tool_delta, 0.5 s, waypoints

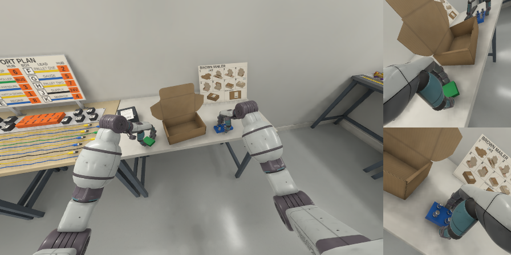R 217 607 617, 0 100 0, -30 0 96, 58, tips 21 19 153, 30 97 155, 6 97 155. L -262 605 497, 1 100 0, -49 1 -87, 46, tips 21 -25 153, 30 -90 155, 6 -92 154. Base. Head -7 45. Camera 1482, 0 71 71, 100 0 0

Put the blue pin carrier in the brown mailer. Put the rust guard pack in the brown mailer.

R500500496500500500477t501525495i499482497m500489497 L500500496500500500462t502475494i499518496m500510498
